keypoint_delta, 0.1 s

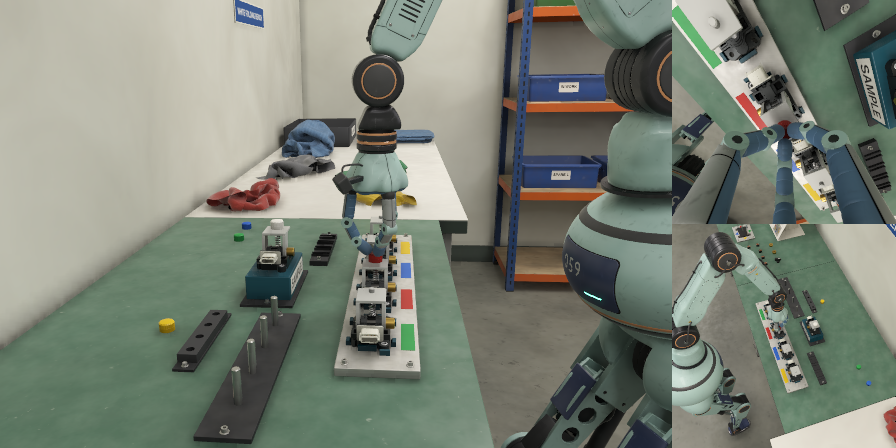R 57 277 856, -1 100 0, -41 0 91, 7, tips 0 -8 146, 11 7 146, -11 8 146. Base. Camera 364, 0 27 96, 100 2 0

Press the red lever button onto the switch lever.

R500504500497500507503500493t500503497i492495495m508494495
